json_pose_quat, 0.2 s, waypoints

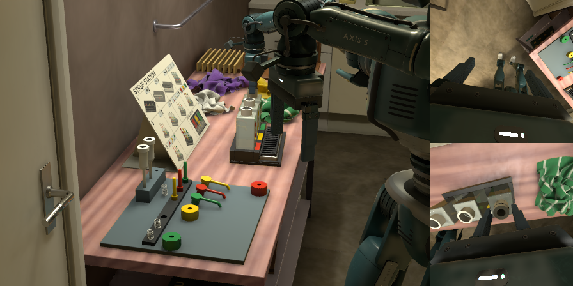R 93 -809 178, 0 0 -100, -46 -89 0, 43. L 436 202 438, 0 0 -100, 0 -100 0, 110. Base. Camera 909 1178 884, -30 -87 -39, -95 33 0
{"right": {"position": [0.093, -0.809, 0.178], "rotation": [0.000, 0.971, -0.237, 0.000], "gripper": 0.043}, "left": {"position": [0.436, 0.202, 0.438], "rotation": [0.000, 1.000, 0.000, 0.000], "gripper": 0.110}, "base": [0.000, 0.000, 0.000]}

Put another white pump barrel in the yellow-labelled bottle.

{"right": {"rotation": [0.001, 0.972, -0.237, 0.000]}}
